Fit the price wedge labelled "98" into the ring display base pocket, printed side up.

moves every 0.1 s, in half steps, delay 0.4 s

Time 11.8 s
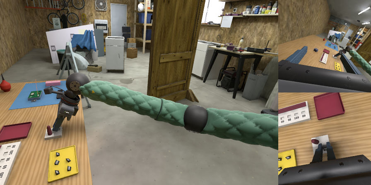C524 R415604380453587482463500593014e564588386 L419533245448507585584486553110e499437268

R506488501
R511474501500500500503
R519450503501500498500
R526434507501502498507e496474507
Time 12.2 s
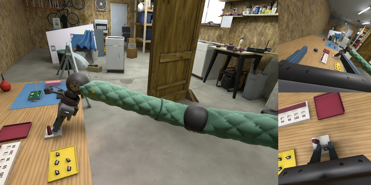C524 R415604380453587482463500593023e564588386 L419533245448507585584486553110e499437268

R531426510502502496500e496470507
R533432510502500496500
R527446509
R520464506501500498500
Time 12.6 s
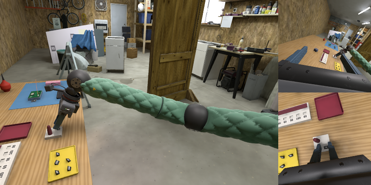C524 R418597381454587482464500593030e565585389 L419533245448507585584486553110e499437268

R511482501
hold
hold
hold
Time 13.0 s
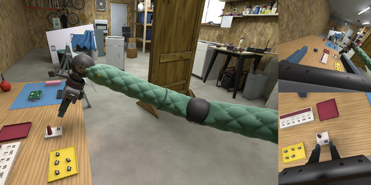C524 R423585383455588483464500593030e567580392 L419533245448507585584486553110e499438268

hold
hold
hold
hold
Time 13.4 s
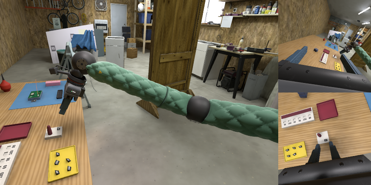C524 R424584383456588483464500593030e567580392 L419533245448507585584486553110e499438268

hold
hold
hold
hold
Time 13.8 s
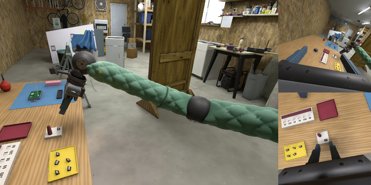C524 R424584383456588483464500593030e567580392 L419533245448507585584486553110e499438268

hold
hold
hold
hold
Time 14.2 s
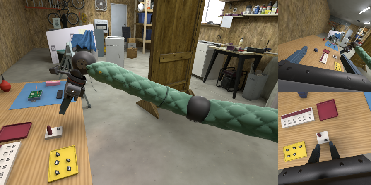C524 R424584383456588483464500593030e567580392 L419533245448507585584486553110e499438268

done
